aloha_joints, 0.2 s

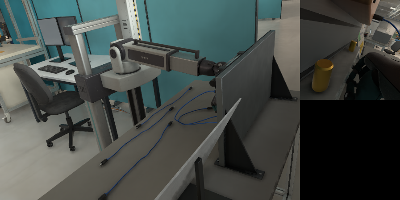R joints -6 83 143 -56 -64 108, 781 -72 60, 43 -17 -89, 17 -95 26, 0, tips 14 37 105, 19 57 104, 7 33 70, -8 29 63, -18 31 56. Torso joints 633. Base. Camera 1226 -866 592, -69 59 -42, 69 71 -15
[-0.101, 1.442, 0.143, -0.977, -1.119, 1.892, 0.00, 0.014, 0.037, 0.105, 0.019, 0.057, 0.104, 0.007, 0.033, 0.070, -0.008, 0.029, 0.063, -0.018, 0.031, 0.056, 0.633, 0.000, 0.000, 0.000]

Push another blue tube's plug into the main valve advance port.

[-0.101, 1.444, 0.143, -0.975, -1.121, 1.889, 0.00, 0.018, 0.051, 0.094, 0.022, 0.041, 0.092, 0.007, 0.032, 0.069, -0.008, 0.028, 0.061, -0.017, 0.031, 0.056, 0.633, 0.000, 0.000, 0.000]
